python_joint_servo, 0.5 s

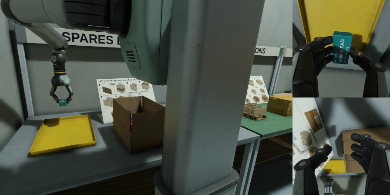R joints 102 54 -98 118 -79 11 -25, 472 -214 1095, 1 19 -98, -100 1 -1, 40, tips 0 -29 145, 23 28 147, 0 28 147, -23 28 147. L joints 99 37 -119 73 -68 13 35, 626 327 985, 2 0 -100, 2 100 0, 30, tips 0 24 144, 23 -23 147, 0 -23 147, -23 -23 147. Torso joints 845. Base. Camera -376 304 1247, 86 -44 -25, -45 -89 3
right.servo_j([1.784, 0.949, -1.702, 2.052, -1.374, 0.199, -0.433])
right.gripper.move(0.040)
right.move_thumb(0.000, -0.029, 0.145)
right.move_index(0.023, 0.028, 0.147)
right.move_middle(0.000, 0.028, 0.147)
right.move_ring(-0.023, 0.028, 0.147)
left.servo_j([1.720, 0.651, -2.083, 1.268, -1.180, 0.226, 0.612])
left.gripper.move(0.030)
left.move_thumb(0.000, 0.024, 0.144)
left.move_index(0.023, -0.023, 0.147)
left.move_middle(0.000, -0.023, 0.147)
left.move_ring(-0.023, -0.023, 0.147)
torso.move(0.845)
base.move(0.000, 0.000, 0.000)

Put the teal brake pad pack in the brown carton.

right.servo_j([1.783, 0.949, -1.703, 2.052, -1.373, 0.198, -0.434])
right.move_thumb(0.000, -0.030, 0.145)
left.servo_j([1.901, 0.644, -2.118, 1.704, -1.182, 0.212, 0.082])
left.gripper.move(0.015)
left.move_thumb(0.000, -0.005, 0.131)
left.move_index(0.023, -0.006, 0.141)
left.move_middle(0.000, -0.003, 0.141)
left.move_ring(-0.023, -0.005, 0.141)
